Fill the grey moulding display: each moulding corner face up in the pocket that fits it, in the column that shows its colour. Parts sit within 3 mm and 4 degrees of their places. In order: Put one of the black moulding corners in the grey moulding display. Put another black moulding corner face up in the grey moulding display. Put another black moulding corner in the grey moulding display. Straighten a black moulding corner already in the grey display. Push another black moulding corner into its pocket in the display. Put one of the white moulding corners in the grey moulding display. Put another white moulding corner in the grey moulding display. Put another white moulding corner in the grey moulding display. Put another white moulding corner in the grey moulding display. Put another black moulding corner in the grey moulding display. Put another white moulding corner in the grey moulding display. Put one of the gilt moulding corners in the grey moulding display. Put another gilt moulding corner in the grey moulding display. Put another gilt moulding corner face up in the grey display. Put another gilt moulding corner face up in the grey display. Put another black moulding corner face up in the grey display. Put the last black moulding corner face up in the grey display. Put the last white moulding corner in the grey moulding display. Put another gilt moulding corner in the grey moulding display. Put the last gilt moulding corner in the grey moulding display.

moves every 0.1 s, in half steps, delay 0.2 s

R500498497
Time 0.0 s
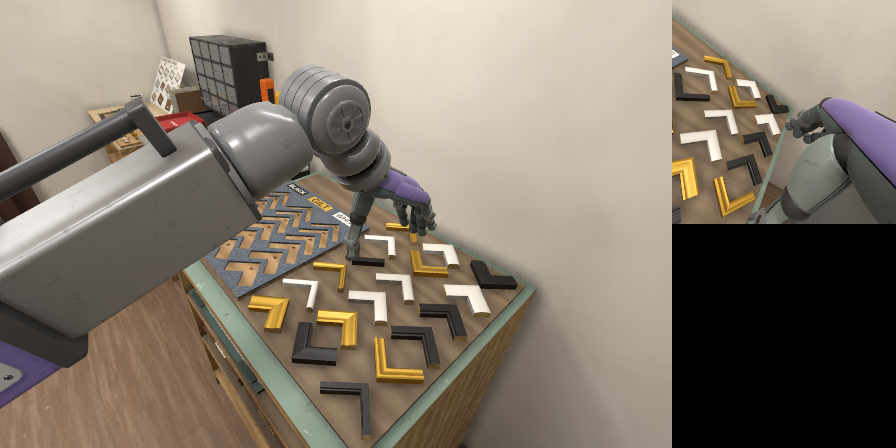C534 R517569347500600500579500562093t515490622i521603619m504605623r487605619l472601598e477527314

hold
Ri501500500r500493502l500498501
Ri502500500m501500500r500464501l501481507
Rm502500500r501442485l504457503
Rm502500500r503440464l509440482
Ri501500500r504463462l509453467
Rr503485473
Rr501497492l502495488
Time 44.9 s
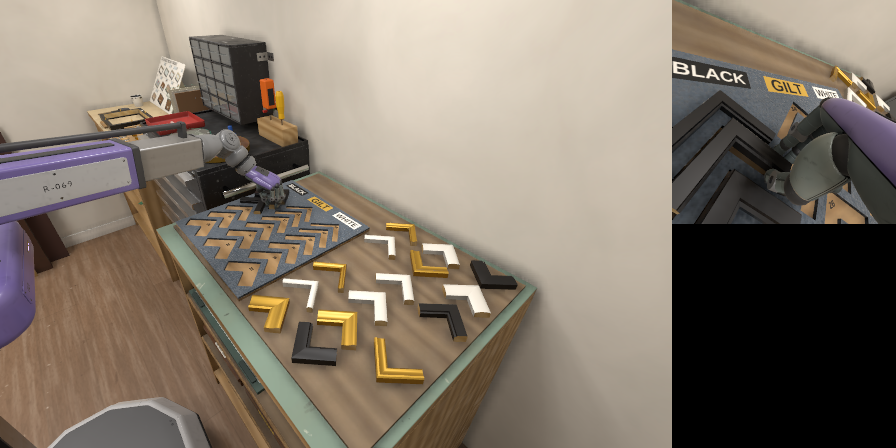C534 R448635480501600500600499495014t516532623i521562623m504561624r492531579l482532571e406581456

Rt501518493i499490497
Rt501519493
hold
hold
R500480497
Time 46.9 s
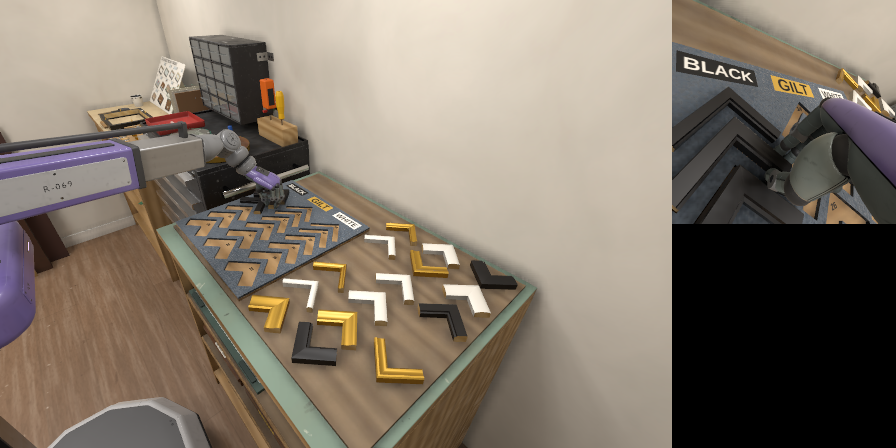C534 R447635481500600499600500499013t516533623i520561622m504560624r492531579l482532571e407581457

R501500498t499502500i500499500m500497499
R500502497t499500500i500501500m500501500
R500502497t500499500
Rm500501500
Rt500499500i500501500m500501500
Rt500498500i500502500m500502500
Rt500495500i499507500m499505500
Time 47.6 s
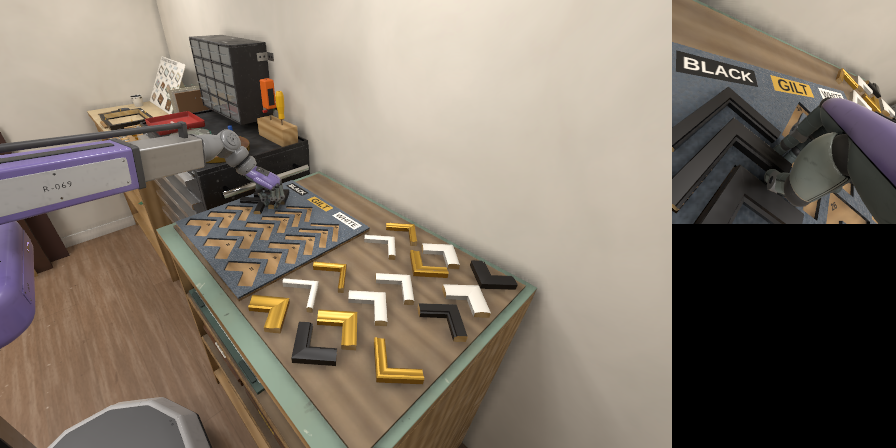C534 R447635481500600499600500499016t516532623i520563623m504561624r492531579l482532571e407581457

Rt500494500i499503500m499506500
Rt500493500i500500499
Ri500497500m500504501
Rt500493501i500497500m500504501
Ri500497500
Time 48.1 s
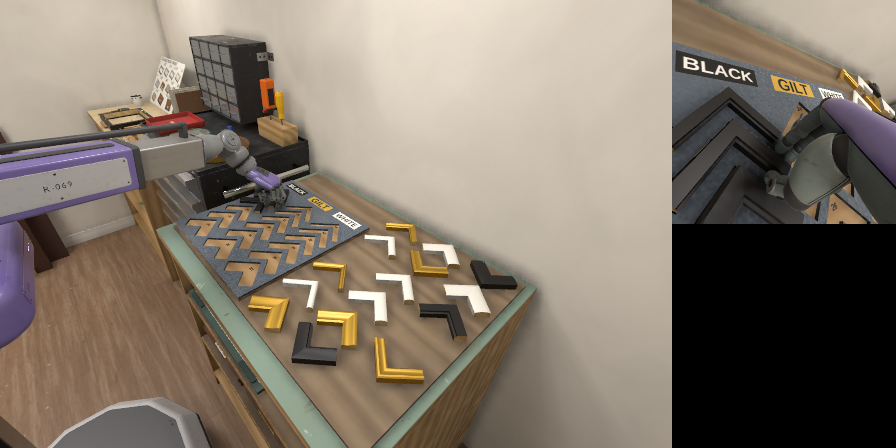C534 R448636481500600499600500499021t516530622i520566622m503565623r492531579l482532571e407581457

Rt500493501
hold
Rt500493501
Rt500494502
Rm500503502
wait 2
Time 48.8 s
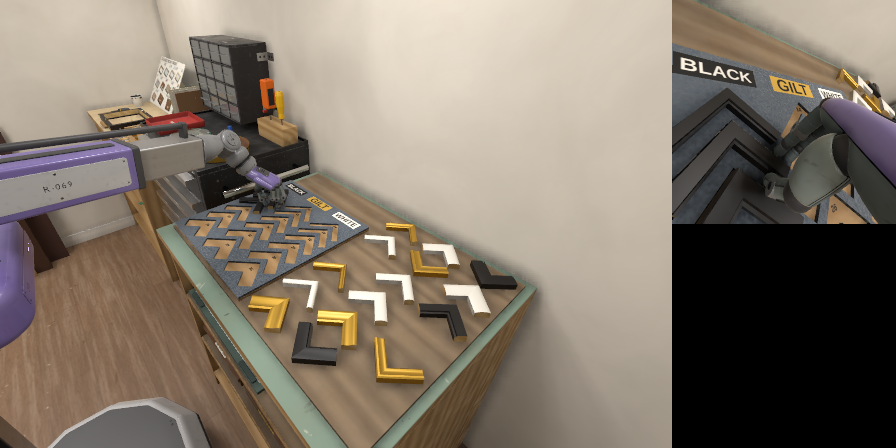C534 R448636481500600499600500499023t516527622i520563622m504566624r492531579l482532571e407581457

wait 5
Rt501497501
R498502499t501497500m500503500
R494500498
R494500498
Rt501497501
Rm499500501
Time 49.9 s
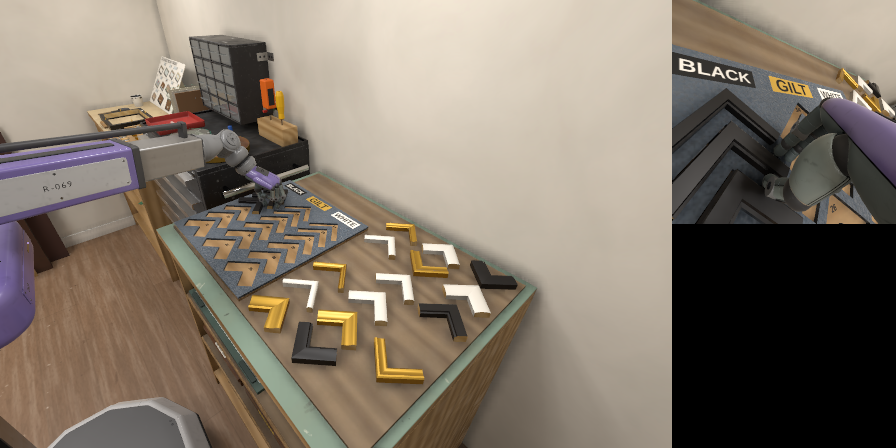C534 R447635481500600499600500499024t516527623i520563622m504567624r492531579l482532571e406581457

hold
hold
hold
R500496497t500497500m501500500
R500492497
R500488497t500498500
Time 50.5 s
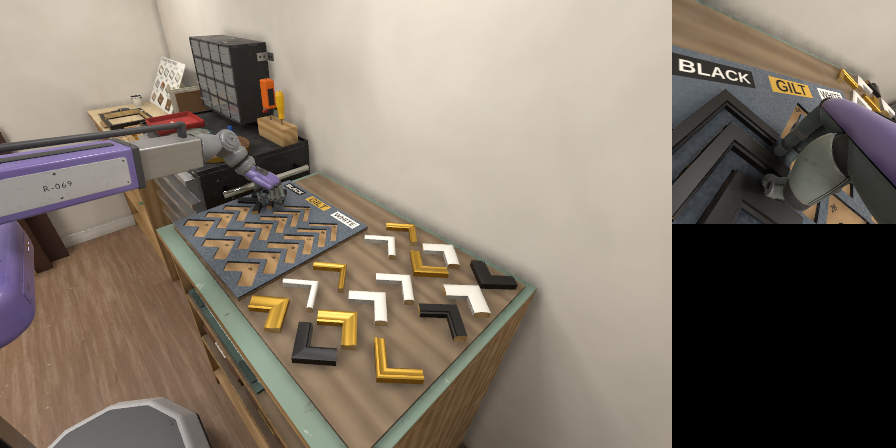C534 R447635481500600499600500499024t516526623i520563622m503567625r492531579l482532571e406581457

R500482497t500499500m500499500
R500480497t500501500
R500480497i501500500m500500499
R500486497t499503499i502501500m501501498
Rt499504499i503502501m502500499
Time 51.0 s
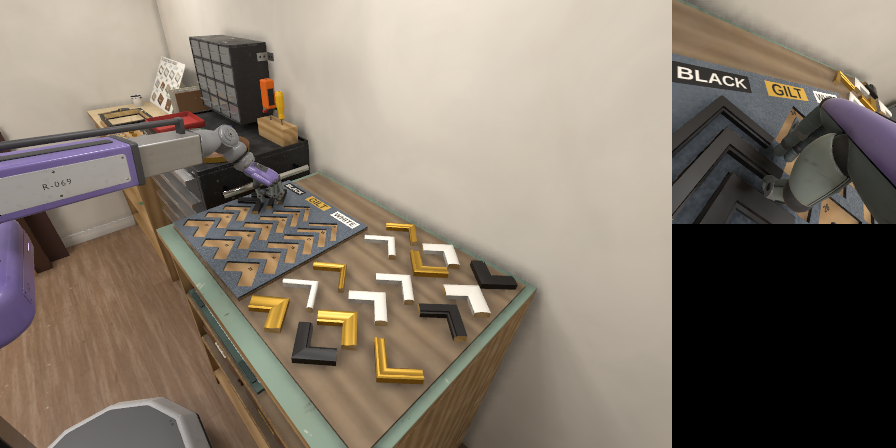C534 R447632481500600499600500499025t516525623i520563622m504566625r492531579l482532571e406578457

hold
Rm501499500
R501496496t500499500i501502500m501501500
R504482488
R511468474
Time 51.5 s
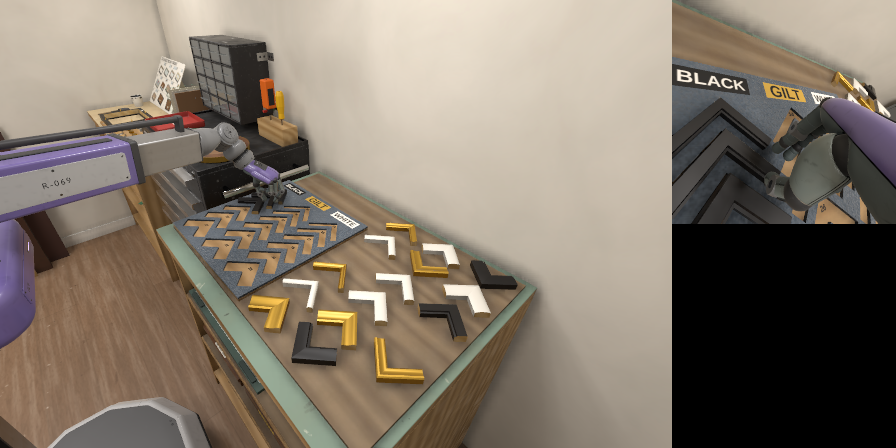C534 R447631481500600499600500499022t515529622i523565623m506566623r492531579l482532571e406577457

R525472440501502498500
R538484404
R545492383500502500500
R551496375498504499500
R552498373500504497500
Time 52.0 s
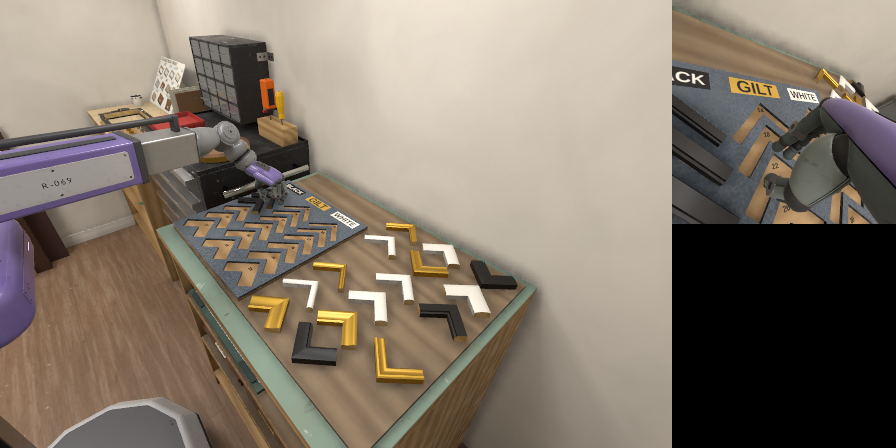C534 R453626466500600499600500498025t515527622i524567623m507567623r492531579l482532571e409573445

R549498373500504497500
R549500373501504498500
R552500373501504498500
R551498375498504499500
R549498373498504499500
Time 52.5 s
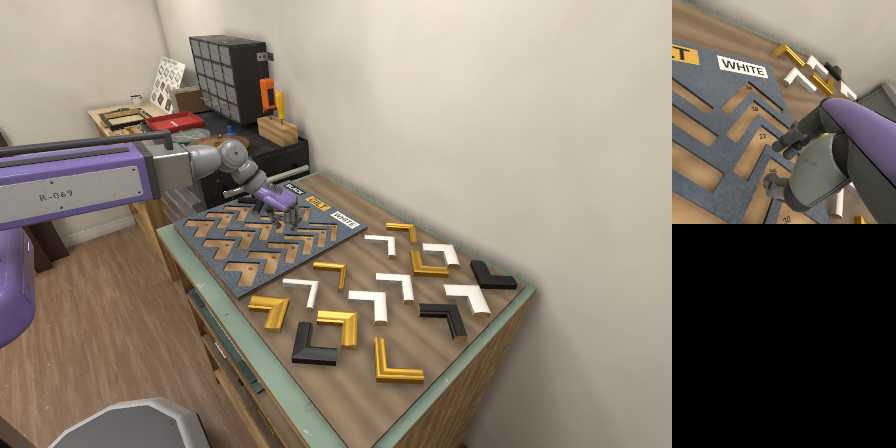C534 R467625432501600500600499495025t515527622i524567623m507567623r492531579l482532571e418573417

R551500375500504497500
R551502375500504497500
R548506382500504497500
R544514392498504499500
R531526421498504499500
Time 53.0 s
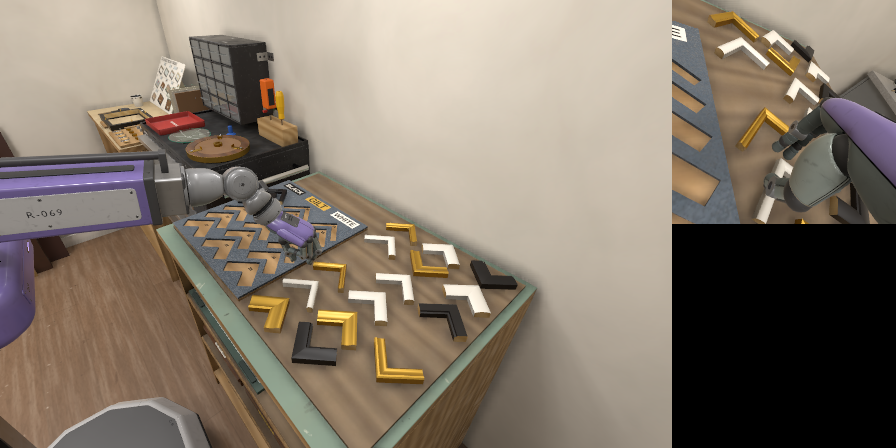C534 R481626398502600500600498492025t515527622i524567623m507567623r492531579l482532571e428573389

R518532454
R507520480
R502506494
hold
hold
